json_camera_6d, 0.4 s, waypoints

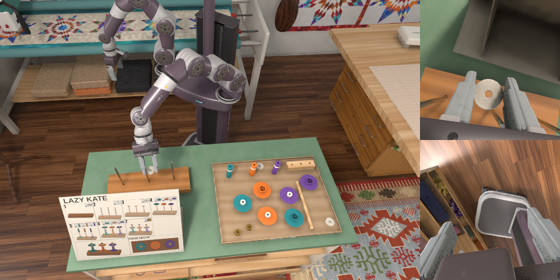R -506 -371 1491, -3 59 81, 13 -80 59, 94. L -239 119 1093, 9 92 37, -98 16 -15, 36. Base. Camera 2021, 2 -59 -80
{"right": {"position": [-0.506, -0.371, 1.491], "rotation": [-0.991, -0.123, 0.057, 0.133, -0.797, 0.590], "gripper": 0.094}, "left": {"position": [-0.239, 0.119, 1.093], "rotation": [0.201, 0.351, -0.915, -0.976, 0.157, -0.154], "gripper": 0.036}, "base": [0.000, 0.000, 0.000]}

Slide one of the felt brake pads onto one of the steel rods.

{"right": {"position": [-0.506, -0.371, 1.491], "rotation": [-0.991, -0.123, 0.057, 0.133, -0.796, 0.590], "gripper": 0.094}, "left": {"position": [-0.384, 0.100, 1.092], "rotation": [-0.193, 0.340, -0.920, -0.967, -0.223, 0.121], "gripper": 0.000}, "base": [0.000, 0.000, -0.001]}
